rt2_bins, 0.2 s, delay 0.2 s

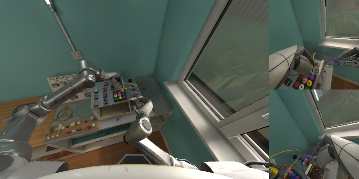R 475 -29 1141, 75 43 -50, 50 -87 0, 1, tips 16 38 135, 17 62 135, 7 48 69, -11 46 61. L 537 92 1188, -22 -37 -90, -83 55 -2, 0, tips 17 -40 135, 17 -61 137, 7 -49 68, -11 -46 60. Base. Head 0 49. Camera 133 2 1636, 66 0 -75, 0 -100 0

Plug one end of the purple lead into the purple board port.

0 128 128 128 128 128 128 255 128 128 128 128 128 128 128 128 128 128 128 128 128 128 128 128 128 103 255 128 128 128 128 128 128 128 128 128 128 128 128 128 128 128 128 128
